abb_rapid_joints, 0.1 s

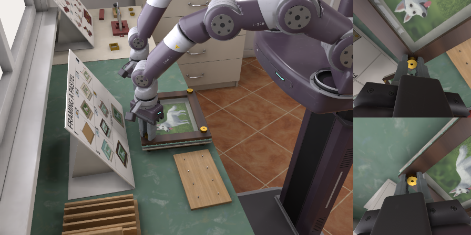R joints 6 53 29 67 -1 30 121, 516 -241 72, 0 -1 -100, -80 60 -1, 22. L joints -23 61 28 49 1 41 -117, 527 -10 71, 0 -1 -100, -65 76 -1, 21. Torso joints 808. Base. Camera 620 822 792, -17 -77 -62, -98 21 1
T_ROB_R: MoveAbsJ [6.2,53.5,28.9,67.2,-0.9,30.2,121.5], vmax, fine, tool0;
T_ROB_R: g_MoveTo 21.8;
T_ROB_L: MoveAbsJ [-22.7,61.3,27.8,49.4,0.9,41.1,-117.5], vmax, fine, tool0;
T_ROB_L: g_MoveTo 20.5;
Set_torso [808.2];
Set_base [0.0,0.0,0.0];

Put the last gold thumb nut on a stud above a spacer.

T_ROB_R: MoveAbsJ [6.4,53.7,29.1,66.9,0.2,30.1,148.9], vmax, fine, tool0;
T_ROB_R: g_MoveTo 0.0;
T_ROB_L: MoveAbsJ [-22.6,61.5,27.8,49.5,0.8,40.8,-148.0], vmax, fine, tool0;
T_ROB_L: g_MoveTo 0.3;
Set_base [0.1,0.0,0.0];
